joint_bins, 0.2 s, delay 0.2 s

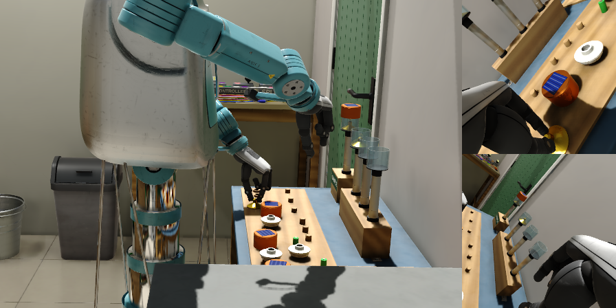R joints 38 98 -59 130 120 -21 -49, 346 -288 1063, 16 21 -97, 59 77 26, 21, tips 15 22 124, 15 72 126, 6 43 74. L joints 4 51 -65 119 -16 -53 68, 258 180 796, 0 0 -100, -96 28 0, 1, tips 15 -35 125, 16 -57 126, 6 -44 74. Torso joints 411. Base. Camera 134 -1652 1404, 3 97 -26, 100 -2 3

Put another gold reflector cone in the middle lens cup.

128 128 128 128 128 128 128 54 128 128 128 128 128 128 128 128 128 129 130 129 134 131 124 126 0 128 128 128 129 128 128 128 128 126 128 128 128 128
